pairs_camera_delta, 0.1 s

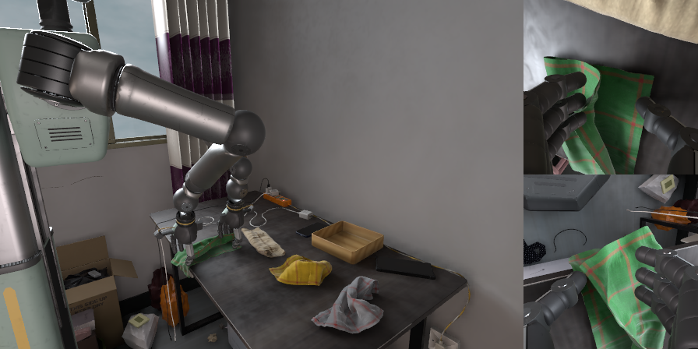R -266 276 990, -15 85 50, -53 -50 69, 50, tips 0 -34 145, 23 33 147, 0 33 146, -23 32 147. L -119 246 1094, -15 86 49, 53 49 -69, 50, tips 0 35 145, 23 -33 147, 0 -33 147, -23 -33 147. Base. Camera 1255, -4 -97 -23

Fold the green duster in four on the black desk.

R: position x=+1 y=-2 z=-1 grip=+1 thumb thumb_x=+0 thumb_y=+0 thumb_z=+0 index index_x=+0 index_y=+0 index_z=+0 middle middle_x=+0 middle_y=+0 middle_z=+0 ring ring_x=+0 ring_y=+0 ring_z=+0 | L: position x=+1 y=-2 z=-1 grip=+1 thumb thumb_x=+0 thumb_y=+1 thumb_z=+0 index index_x=+0 index_y=+0 index_z=+0 middle middle_x=+0 middle_y=+0 middle_z=+0 ring ring_x=+0 ring_y=-1 ring_z=+0 | base forward=+0 left=+0 turn_left=+0.0
